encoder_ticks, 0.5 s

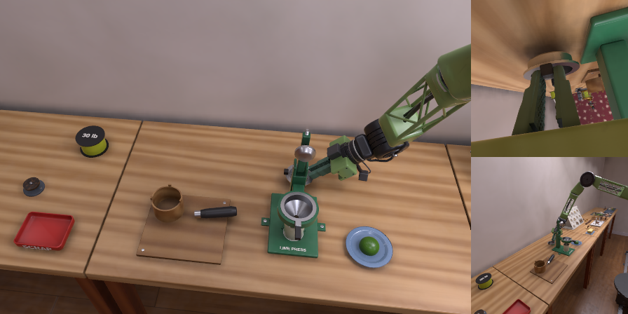R joints 11 66 91 86 42 -146, 1010 -29 44, 38 60 -71, -85 53 -1, 13. Torso joints 816. Base. Camera 439 476 953, 60 -28 -75, -43 -90 -1
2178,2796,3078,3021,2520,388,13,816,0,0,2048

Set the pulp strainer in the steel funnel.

2202,2696,3198,3049,2515,366,0,816,0,0,2048
